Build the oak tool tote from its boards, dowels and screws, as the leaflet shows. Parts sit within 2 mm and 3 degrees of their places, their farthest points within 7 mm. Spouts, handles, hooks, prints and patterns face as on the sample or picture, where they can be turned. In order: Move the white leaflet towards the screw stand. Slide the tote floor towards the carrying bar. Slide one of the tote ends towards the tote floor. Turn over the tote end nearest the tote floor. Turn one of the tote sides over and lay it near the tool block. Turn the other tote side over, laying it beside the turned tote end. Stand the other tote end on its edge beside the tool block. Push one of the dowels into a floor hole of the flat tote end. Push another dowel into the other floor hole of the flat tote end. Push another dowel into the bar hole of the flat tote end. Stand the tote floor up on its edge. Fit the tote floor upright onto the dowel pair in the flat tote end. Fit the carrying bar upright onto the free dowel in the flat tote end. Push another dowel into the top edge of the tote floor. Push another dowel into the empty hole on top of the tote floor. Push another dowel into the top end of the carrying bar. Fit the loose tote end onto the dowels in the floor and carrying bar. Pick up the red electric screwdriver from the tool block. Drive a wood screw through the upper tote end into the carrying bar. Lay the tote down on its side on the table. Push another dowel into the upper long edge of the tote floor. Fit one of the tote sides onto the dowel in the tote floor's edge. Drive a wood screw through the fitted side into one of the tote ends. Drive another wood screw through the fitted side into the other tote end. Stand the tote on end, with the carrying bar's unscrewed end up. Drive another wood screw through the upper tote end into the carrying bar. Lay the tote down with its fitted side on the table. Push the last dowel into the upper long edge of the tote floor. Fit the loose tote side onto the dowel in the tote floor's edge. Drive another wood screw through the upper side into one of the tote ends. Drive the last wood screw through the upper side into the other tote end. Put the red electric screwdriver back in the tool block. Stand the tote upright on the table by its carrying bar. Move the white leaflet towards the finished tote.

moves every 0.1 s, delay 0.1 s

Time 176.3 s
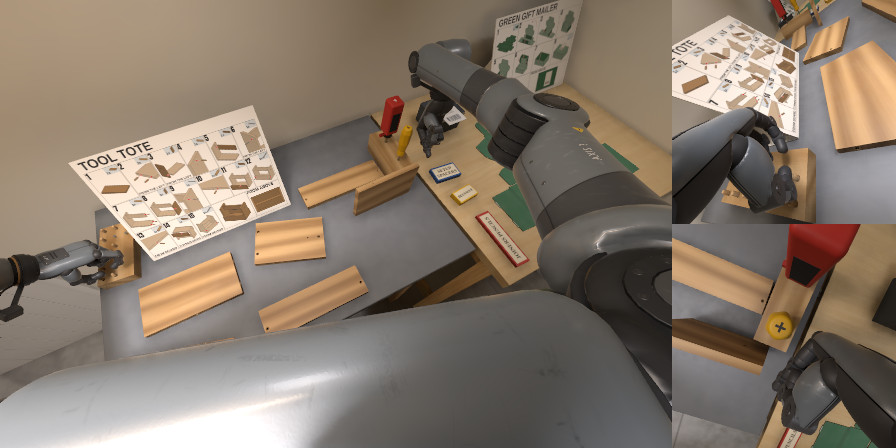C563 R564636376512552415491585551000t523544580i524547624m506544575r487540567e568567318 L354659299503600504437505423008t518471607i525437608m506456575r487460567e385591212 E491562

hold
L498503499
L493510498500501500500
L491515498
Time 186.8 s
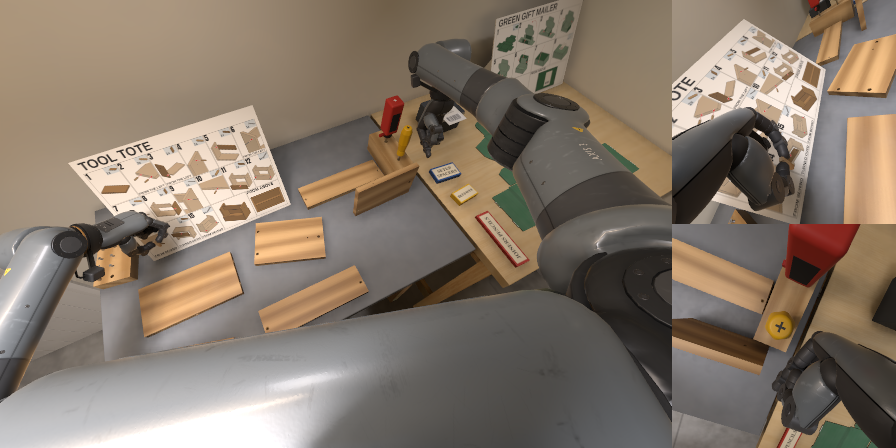C562 R564636376512552415491585551000t523544580i524547624m506544575r487540567e568567318 L390646314502600504460505408000t517465607i525447609m506455564r486457557e390593203 E491562

L540501515500492500500
L540502515501492500500
L540504515501492500500
L539508514500493500500
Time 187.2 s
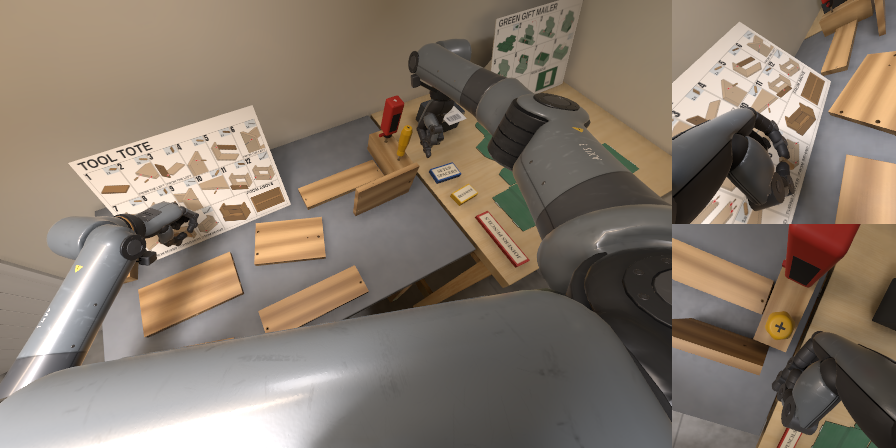C562 R564636376512552415491585551000t523544580i524547624m506544575r487540567e568567318 L407647320501600505471505404000t517465607i525447609m506455564r486457557e395600206 E491562

L538512514500493500500
L537517514500493500500
L535521513500493500500
L534523512500494500500
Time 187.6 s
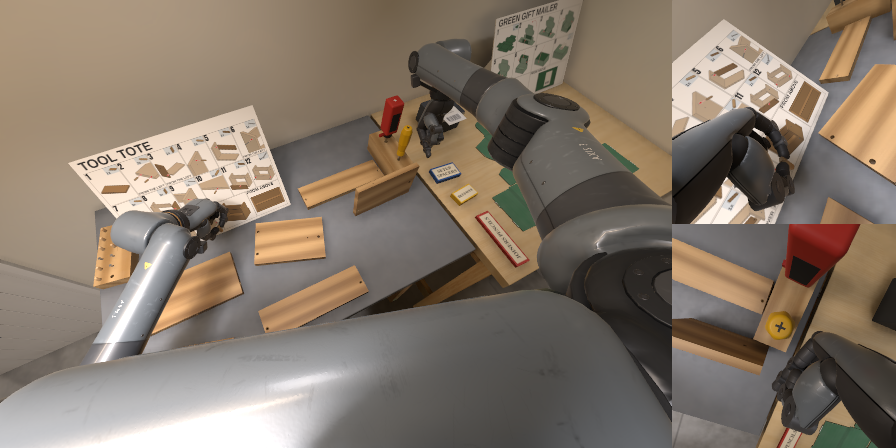C563 R564636376512552415491585551000t523544580i524547624m506544575r487540567e568567318 L423653326501600505482505402000t517465607i525447609m506455564r486457557e405610212 E491562

L532525511500494500500
L528522510501495501500
L522517507501496501500
L513509504
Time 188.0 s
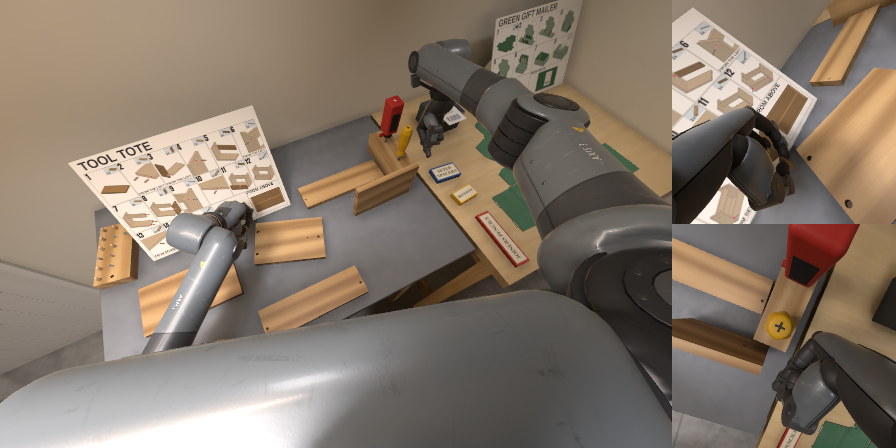C563 R564636376512552415491585551000t523544580i524547624m506544575r487540567e568567318 L436662331500600505490505401000t517465607i525447609m506455564r486457557e417617216 E491562

L504503501500499500500
hold
hold
hold
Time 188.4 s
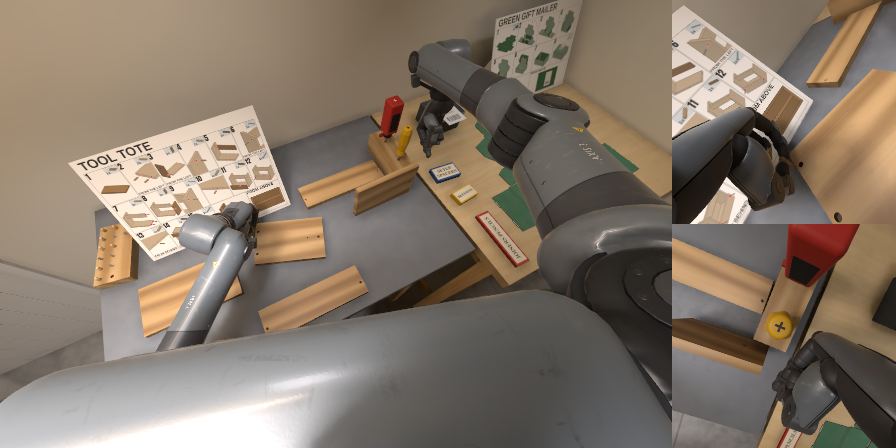C562 R564636376512552415491585551000t523544580i524547624m506544575r487540567e568567318 L438664332500600505492505400000t517465607i525447609m506455564r486457557e421618217 E491562

hold
L504500501501500498500
L508501501502500497500
L507501501
hold
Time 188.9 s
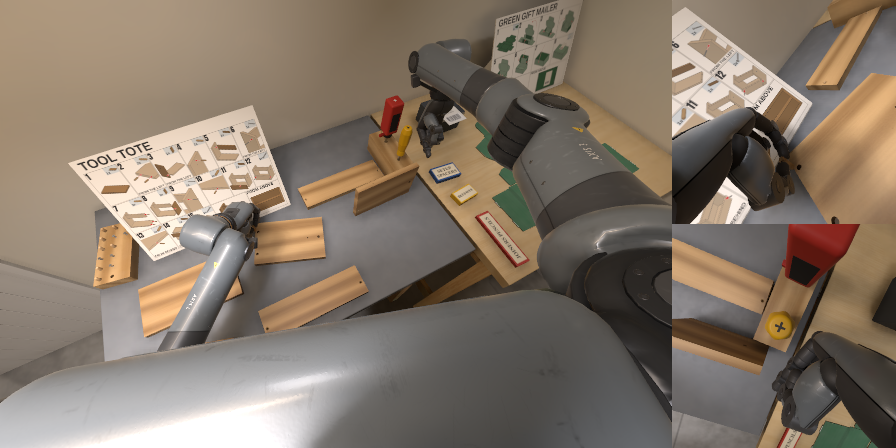C563 R564636376512552415491585551000t523544580i524547624m506544575r487540567e568567318 L440664332502600507492507401000t517465607i525447609m506455564r486457557e421618217 E491562

hold
hold
L500501498502500500500
L500503497503500500500
L501504498
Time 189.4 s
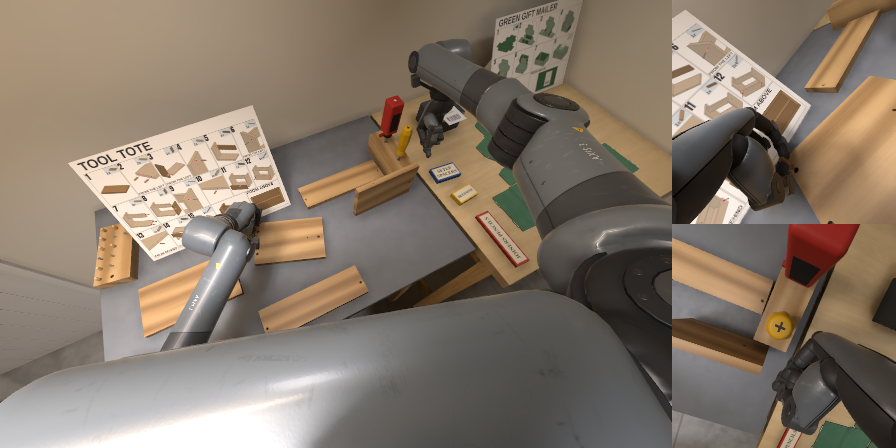C563 R564636376512552415491585551000t523544580i524547624m506544575r487540567e568567318 L440664332503600508492508401000t517465607i525447609m506455564r486457557e422618216 E491562

L501504499
L500504501
L499504502
L498503502
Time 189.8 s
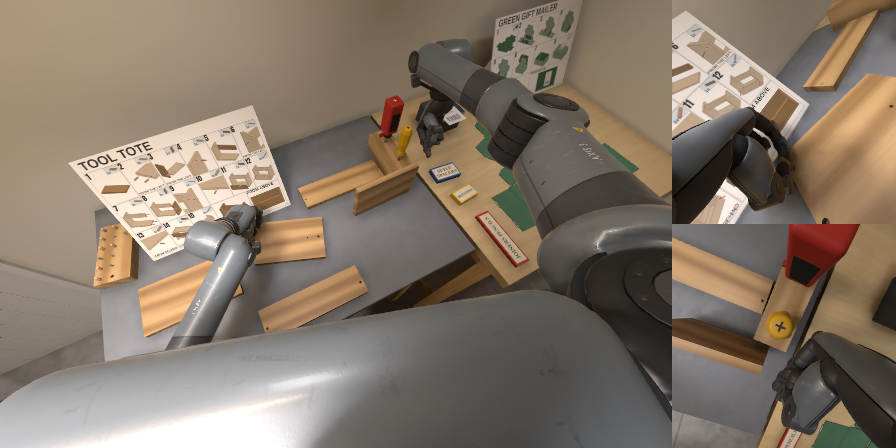C562 R564636376512552415491585551000t523544580i524547624m506544575r487540567e568567318 L441666332503600510492510401000t517465607i525447609m506455564r486457557e422618215 E491562

L499503501
L500503500
L500503499
L500503499
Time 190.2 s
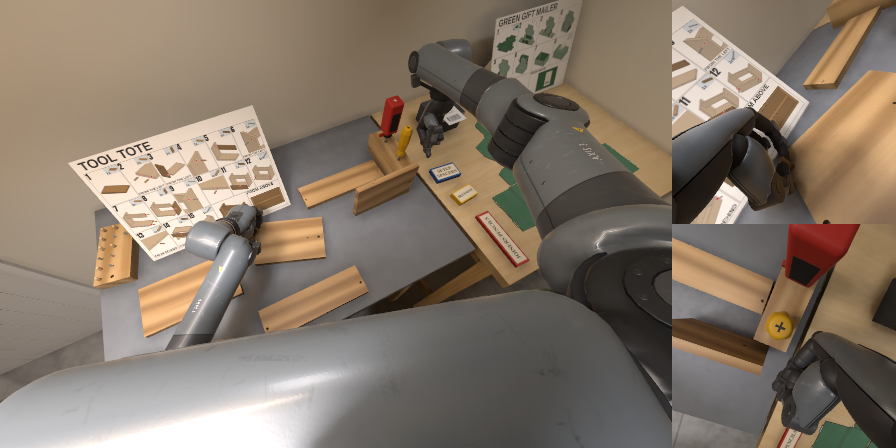C562 R564636376512552415491585551000t523544580i524547624m506544575r487540567e568567318 L440667332503600510492510401000t517465607i525447609m506455564r486457557e423619216 E491562

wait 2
Lt502495498i500505497
Lt501496499i499505498
Lt500499499i500502499
Lt500501500i500499500
Lt500502500
Lt500502500i500498500
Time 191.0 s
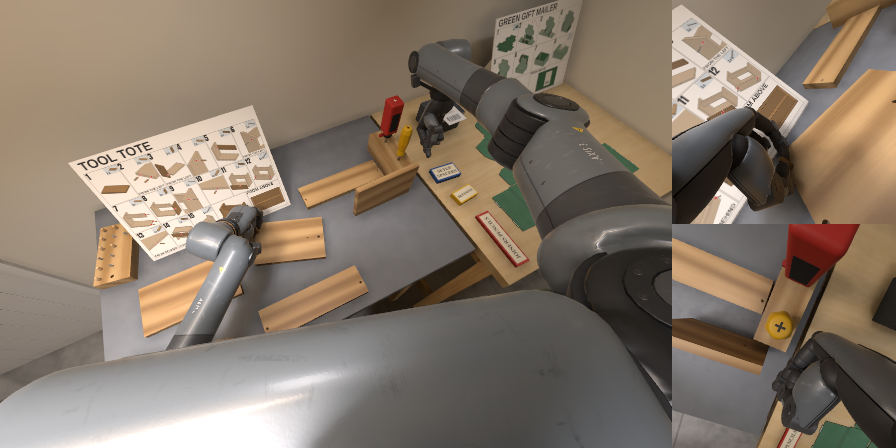C562 R564636376512552415491585551000t523544580i524547624m506544575r487540567e568567318 L440668332503599510492510401000t517465607i525446609m506455564r486457557e423619216 E491562

Lt500503500i500498500
Lt500503500i500496500
Lt500501500
Li500496500m500501504r500501504
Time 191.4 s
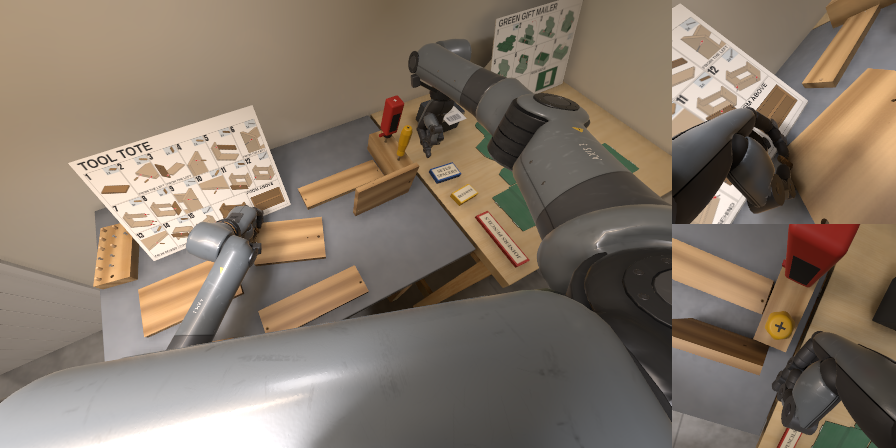C562 R564636376512552415491585551000t523544580i524547624m506544575r487540567e568567318 L440668332503600509492510401004t517469607i525442609m506455564r486457557e423619216 E491562

Lt500500501m500500506r500501505
Lm500500506r500501505
Lm500500506r500501505
Lt501500500m500501505r500501504
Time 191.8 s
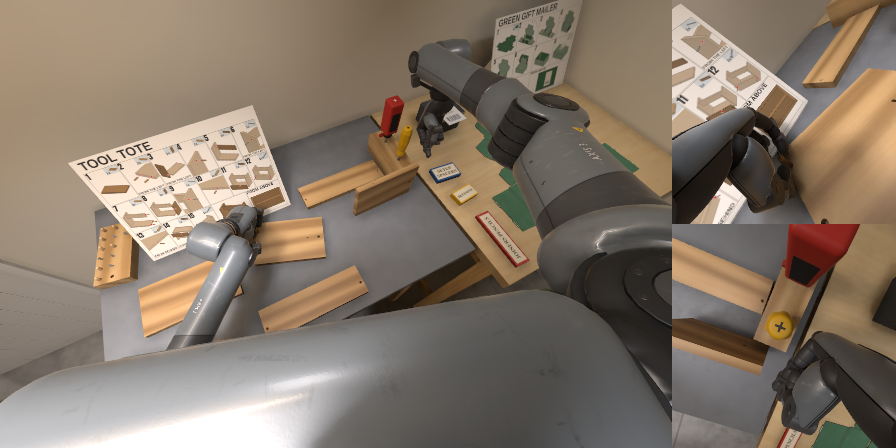C563 R564636376512552415491585551000t523544580i524547624m506544575r487540567e568567318 L440668332503600510492510401005t517469607i525439609m506456570r487458562e423619216 E491562

Lr500501504
hold
L500498500
L500490500
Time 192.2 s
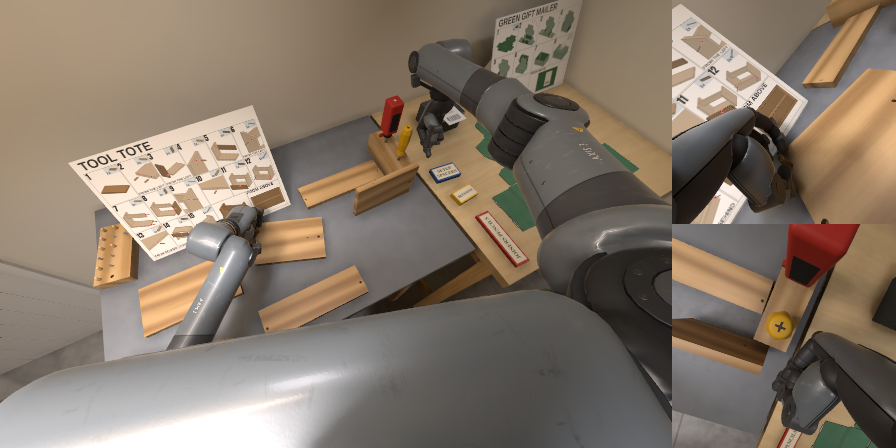C562 R564636376512552415491585551000t523544580i524547624m506544575r487540567e568567318 L440668332503600510492510401005t517469607i525439609m506457575r487460567e423619216 E491562

L500483499
L499485495497500501500
L498492491495500502500
L497496490494500502500
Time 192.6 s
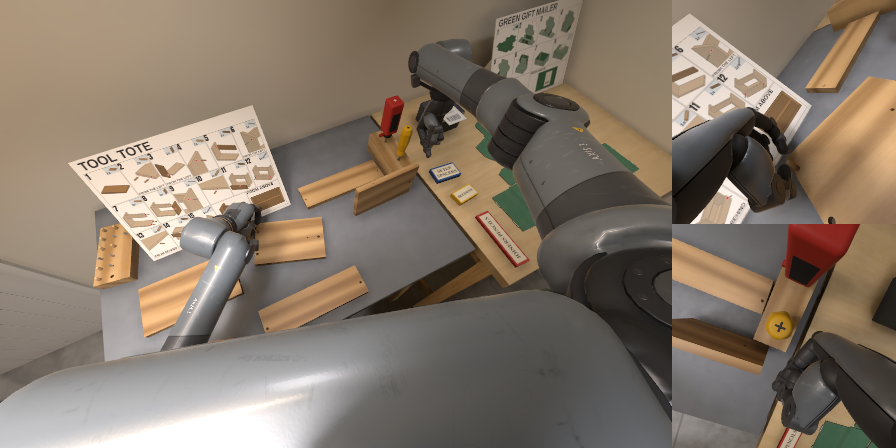C562 R564636376512552415491585551000t523544580i524547624m506544575r487540567e568567318 L440663331502600507492507401005t517469607i525439609m506457575r487460567e422618216 E491562

L496499491494500501500
L497503495496500501500
L500506498
L501508500
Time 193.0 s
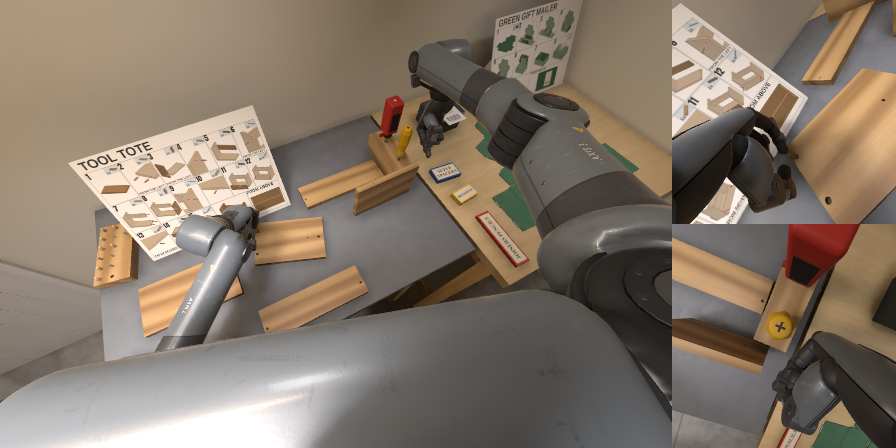C562 R564636376512552415491585551000t523544580i524547624m506544575r487540567e568567318 L439663327500600500492500400005t517469607i525439609m506457575r487460567e420618216 E491562

L500508500
hold
L500503499
Li500499501
hold
L500504499
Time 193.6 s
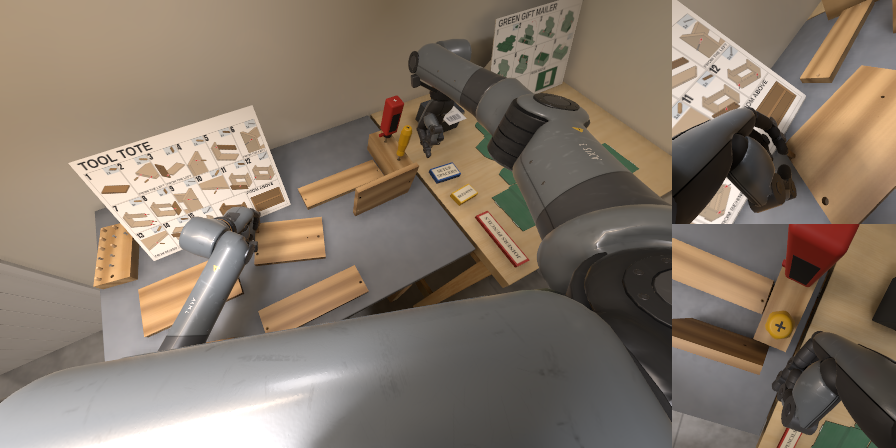C562 R564636376512552415491585551000t523544580i524547624m506544575r487540567e568567318 L439665328500600501492501400004t517469607i525440608m506457575r487460567e421618216 E491562

L500507499i500498502
L500511499
L500514500
L500516499i500497503
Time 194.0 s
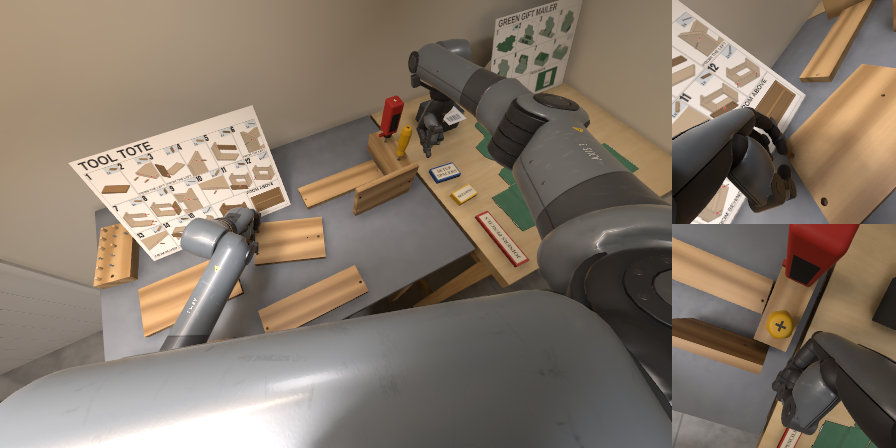C562 R564636376512552416491585551000t523544580i524547624m506544575r487540567e568567318 L439666328500600502492502400004t518469607i525441607m506457575r487460567e421618216 E491562

L499518499i500496504
L499519498i501494505
L499519497i501492507
Li501491509
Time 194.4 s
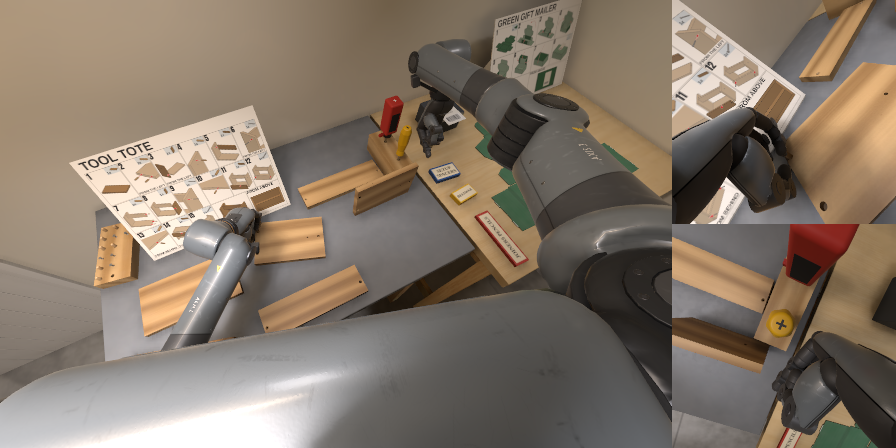C562 R564636376512552416491585552000t523544580i524547624m506544575r487540567e568567319 L439668330501600503492503400002t518469607i525444603m506457575r487460567e421618217 E491562

Li501489510
Li501488511
L499516496t500502500i501484512
L499507495i501482513
L499496495i502482512
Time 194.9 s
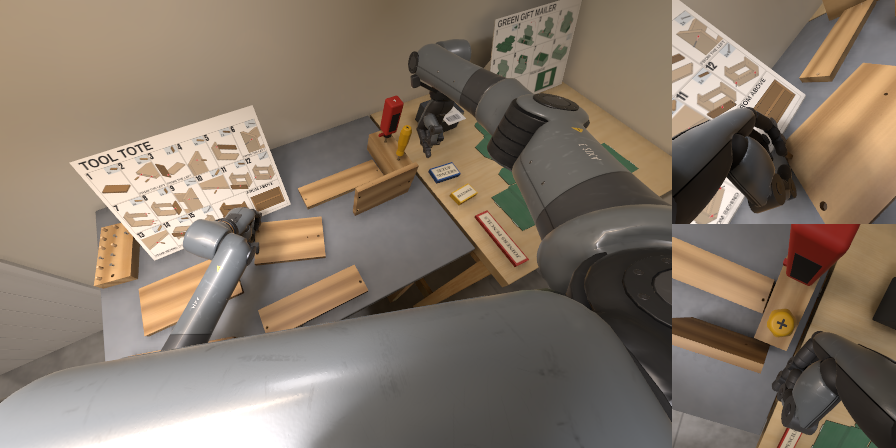C562 R564636376512552416491585552000t523544580i524547624m506544575r487540567e568567319 L439667330501600503492503400004t518470607i525443605m506457575r487460567e421618217 E491562

L499486497i502483509
L496477500498499501500
L482472497499494500500i500501499
L467473491500489500500i499510495
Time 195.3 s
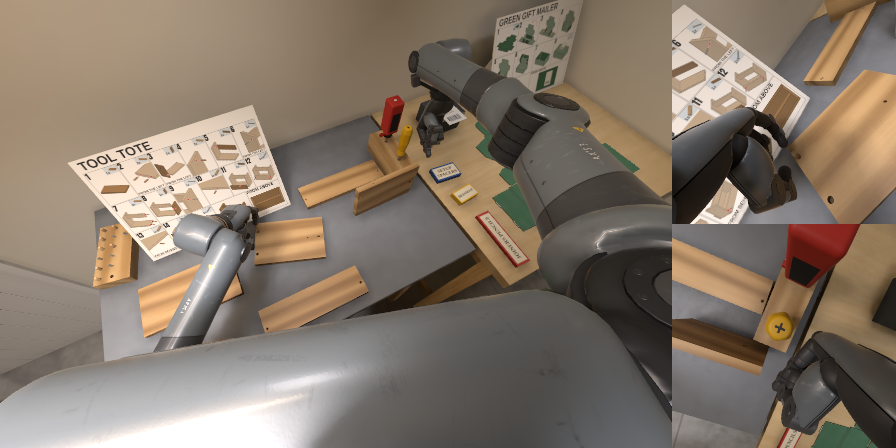C563 R564636375512552415491585551000t523544580i524547624m506544575r487540567e568567318 L438660327500600501493501400013t517471607i526425616m506457575r487460567e420618215 E491562

L456477486501485501500i499510494
L452481486501484501500i500507496
L450485487500483500500
L450489488500483500500
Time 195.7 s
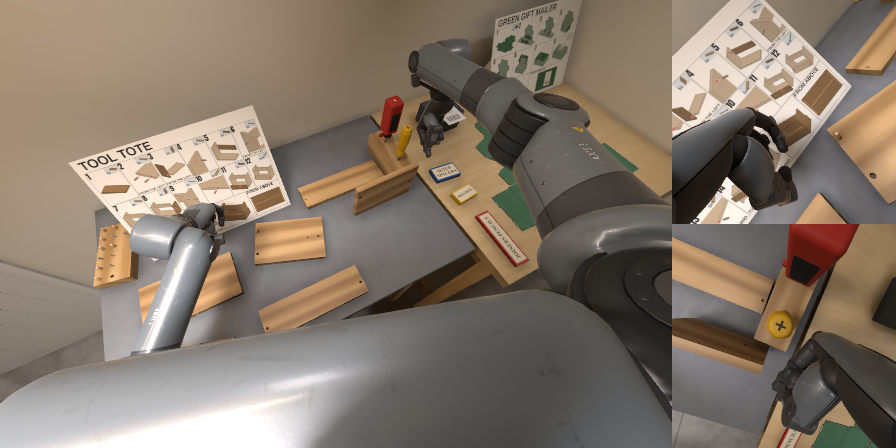C562 R564636376512552415491585551000t523544580i524547624m506544575r487540567e568567319 L419650322500600502515502401008t517471607i525436609m506457575r487460567e419616210 E491562

L450494487500483501500
L450497487501483501500
L450499486501483501500
L449501485500483501500
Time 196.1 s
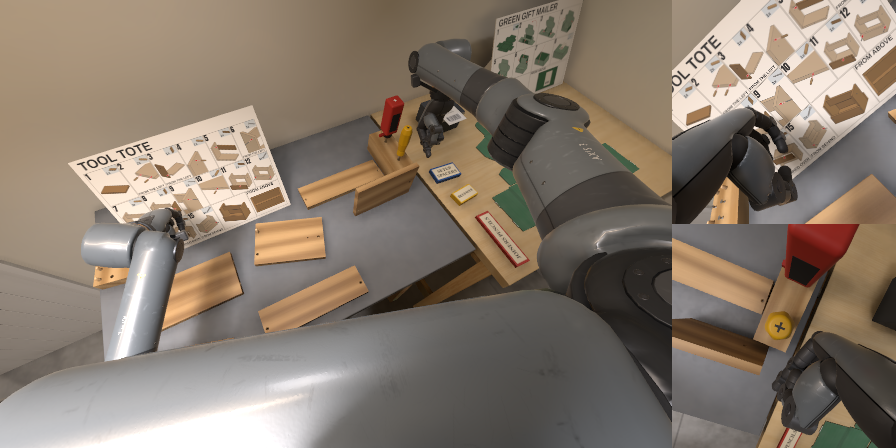C563 R564636376512552415491585551000t523544580i524547624m506544575r487540567e568567318 L397648317499600502539502408007t517471607i525437609m506457575r487460567e418615206 E491562

L449501486500483501500
L449501487501483501500
L450502487501483501500
L450505487500483501500
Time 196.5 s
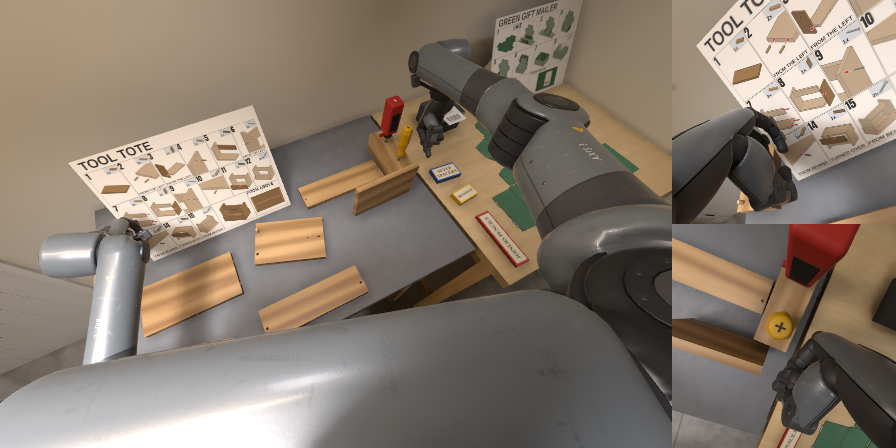C563 R564636376512552415491585551000t523544580i524547624m506544575r487540567e568567318 L375648311498600503561503421007t517471607i525437609m506457575r487460567e418615206 E491562

L451509487500483501500
L452513487500483501500
L454517487501484501500
L457518488501485501500
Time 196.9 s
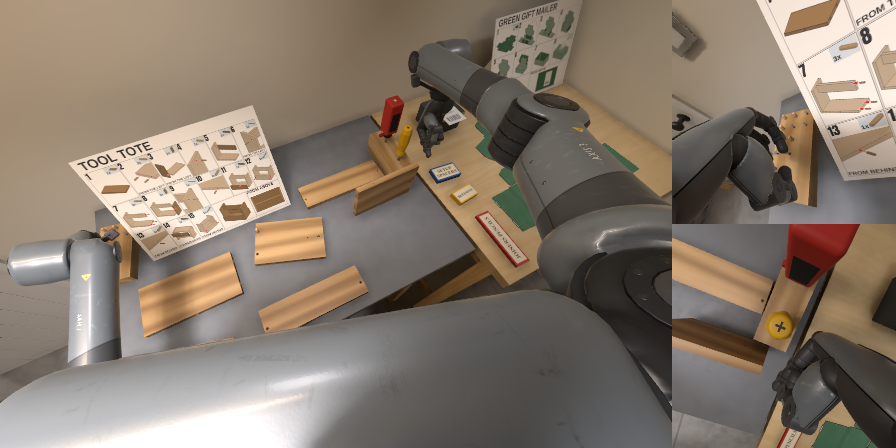C562 R564636376512552415491585551000t523544580i524547624m506544575r487540567e568567318 L354653306497600502579504439007t517471607i525437609m506457575r487460567e417615210 E491562

L465516490500488501500
L474511493500491501500
L487506496
L496502499
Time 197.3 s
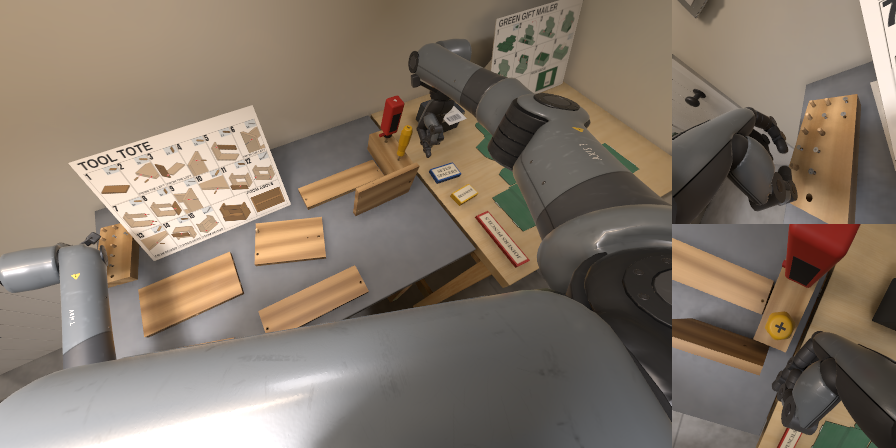C563 R564636376512552415491585551000t523544580i524547624m506544575r487540567e569567318 L340659302497600503588504452007t517471607i525437609m506457575r487460567e415616215 E491562

L500500500500500501500
hold
hold
L500508499
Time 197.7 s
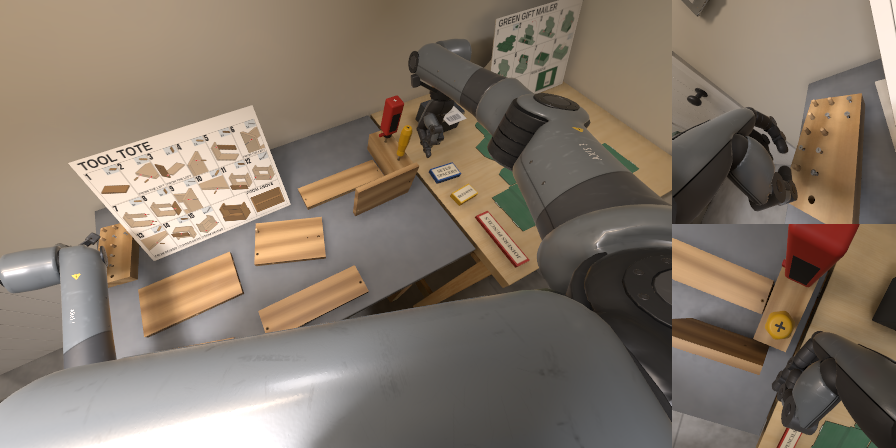C562 R564636376512552415491585551000t523544580i524547624m506544575r487540567e568567318 L339659302496600503588505453007t517471607i525437609m506457575r487460567e415616215 E491562

L500515498
L501515498499499500500
L501511499
L500510500
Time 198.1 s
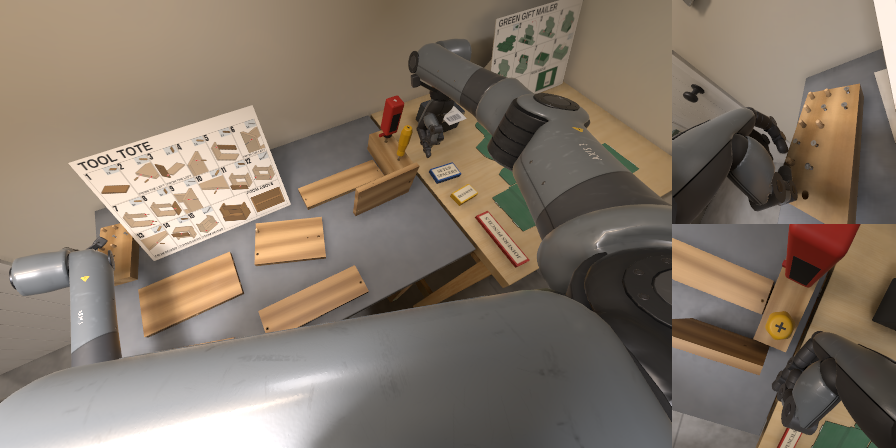C562 R564636376512552415491585551000t523544580i524547624m506544575r487540567e568567318 L340664301496600502588505453007t517471607i525437609m506457575r487460567e416616216 E491562

L500509500
L500505500
hold
hold
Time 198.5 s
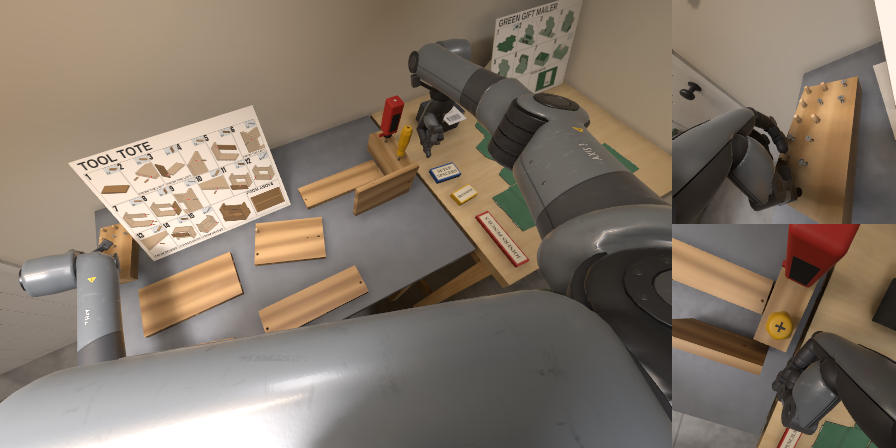C562 R564636376512552415491585551000t523544580i524547624m506544575r487540567e568567318 L340667301496600502588505453007t517471607i525437609m506457575r487460567e417617216 E491562

L500501499
hold
L500502500
Lt500503500
Lt500500499i500503498m500500499r500500499
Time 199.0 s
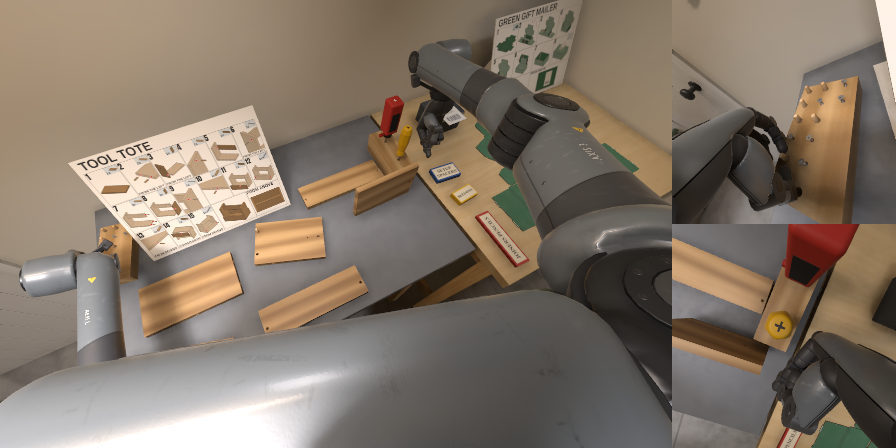C562 R564636376512552415491585551000t523544580i524547624m506544575r487540567e568567318 L339667301496600502588505453007t518471607i525437609m506457575r487460567e416617217 E491562

Lt500496499i499506497m500500497r500500497
L500501500t501494499i500507497
L500499500t500500502i500497502m500500502r500500501
L500497500i500494502
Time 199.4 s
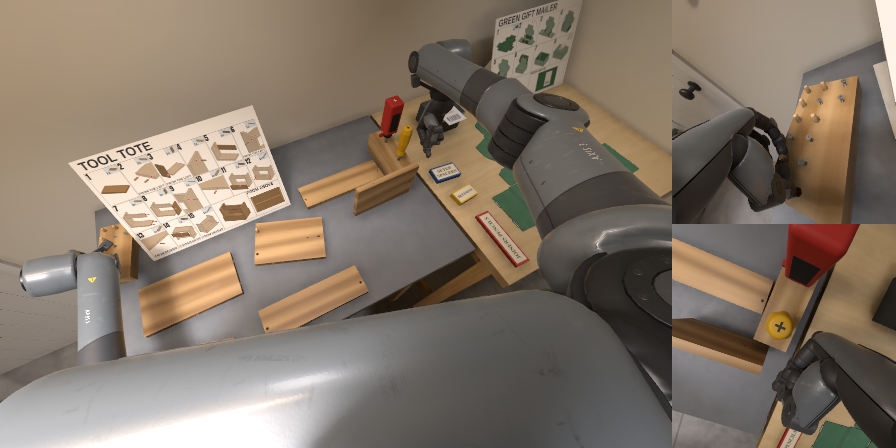C562 R564636376512552415491585551000t523544580i524547624m506544575r487540567e568567318 L339667301496600502588505453001t518467606i525442607m506457572r487460564e417617217 E491562

Lt499504502
hold
hold
L500500500t500500499i500501500
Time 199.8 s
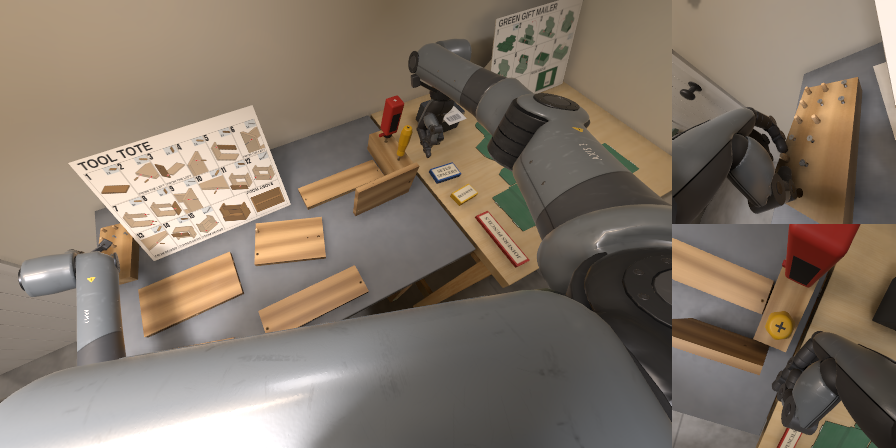C562 R564636376512552415491585551000t523544580i524547624m506544575r487540567e568567318 L340667301496600502588505453008t517471608i525436609m506457575r487460566e417617217 E491562

hold
L499501500
L499501499
L499500499
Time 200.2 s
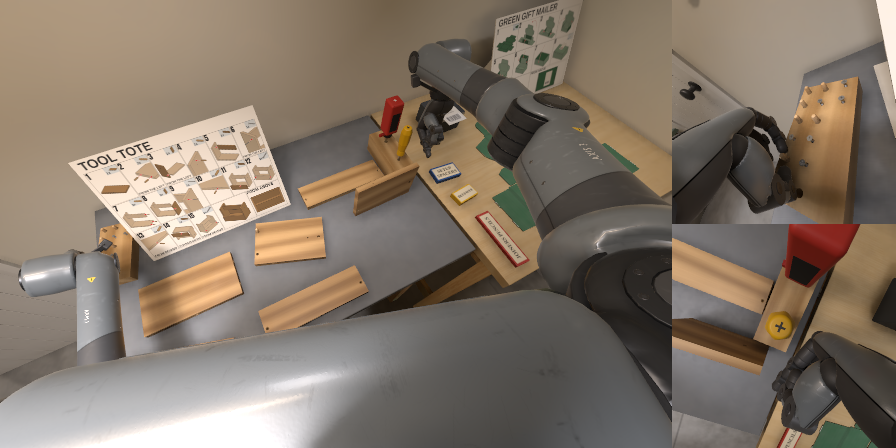C562 R564636376512552415491585551000t523544580i524547624m506544575r487540567e568567318 L339667301496600502588505453007t517471607i525437609m506457575r487460566e416617217 E491562

hold
hold
hold
Lt500496500i500504500
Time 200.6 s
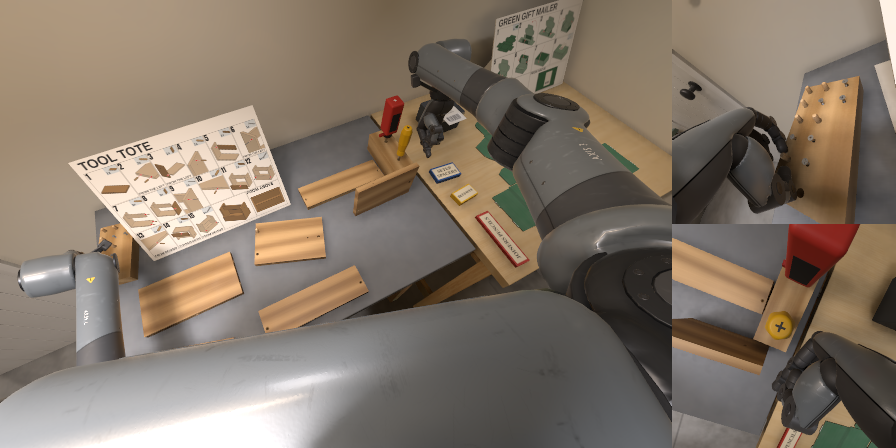C562 R564636376512552415491585551000t523544580i524547624m506544575r487540567e568567318 L339667301496600502588505453007t517471607i525437609m506457575r487460566e416617216 E491562

Li500505500
Li500505500
Lt500497500i500505500
Li500505500
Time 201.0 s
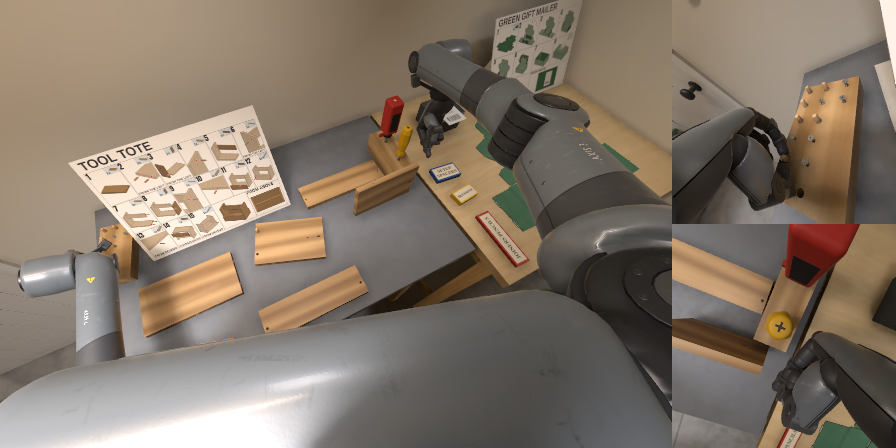C562 R564636376512552415491585551000t523544580i524547624m506544575r487540567e568567318 L339667301496600502588505453001t517467607i525442609m506457575r487460566e416617216 E491562

Lt500497500i500503500
Lt500497501i500499500
Lt500500499i500502499
Lt501497498i500505497m500500498r500500499
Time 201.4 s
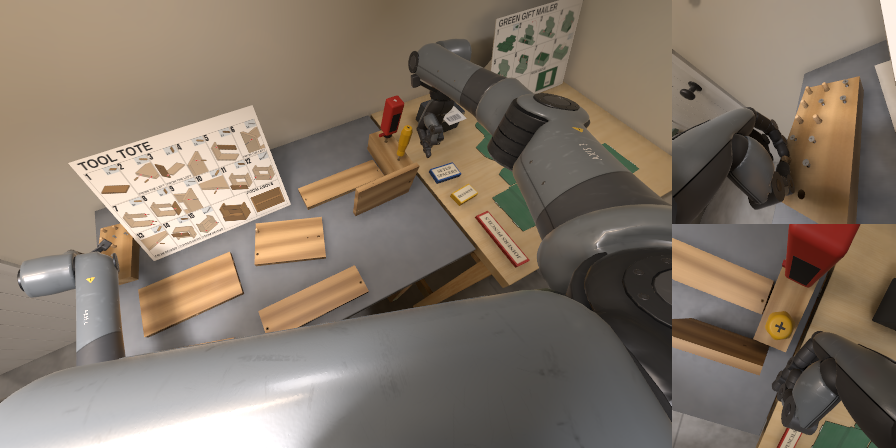C562 R564636376512552415491585551000t523544580i524547624m506544575r487540567e568567318 L339667301496600502588505453000t517464608i525444609m506457575r487460566e416617216 E491562

Lt501494496i499509495m500500497r500500497
Lt501492496i499509495m500500497
Lm500500497r500500497
Lt501494498i499507497m500500497r500500497
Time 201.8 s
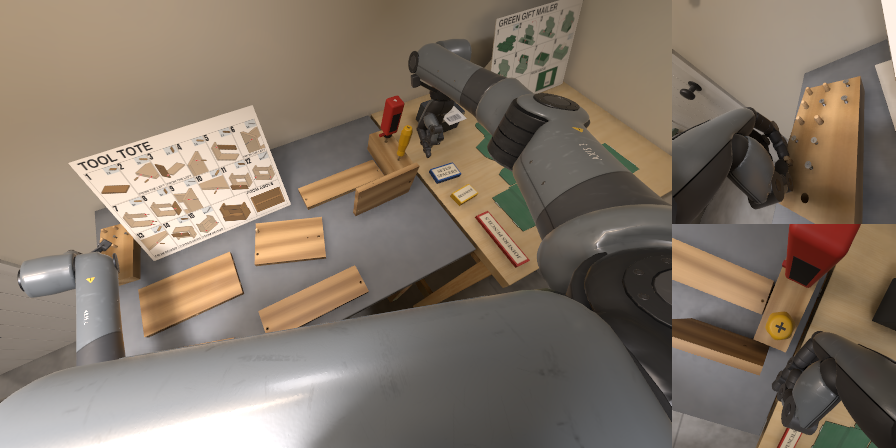C563 R564636376512552415491585551000t523544580i524547624m506544575r487540567e569567318 L339667301496600502588505453000t517461605i524449607m506457572r487460564e417617216 E491562

Lm500500497r500500497
Lt501494498m500500497r500500497
Li499507496m500500497
Lt501497499i500503498m500500499r500499500
